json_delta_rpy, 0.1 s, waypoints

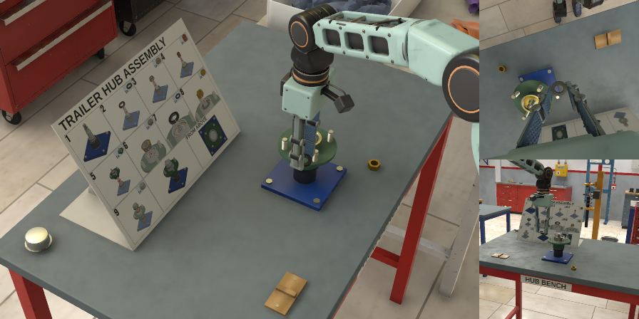R 537 -252 163, 0 1 -100, 0 100 1, 35. Base. Camera 121 668 1076, 38 -63 -68, -85 -52 0

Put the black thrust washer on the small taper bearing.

{"arm": {"position": {"x": 26.2, "y": -71.8, "z": 20.0}, "rotation": {"roll": -0.7, "pitch": -0.5, "yaw": -0.2}, "grip": 0.18}, "base": {"forward": 0.2, "left": -0.1, "turn_left": 0.0}}
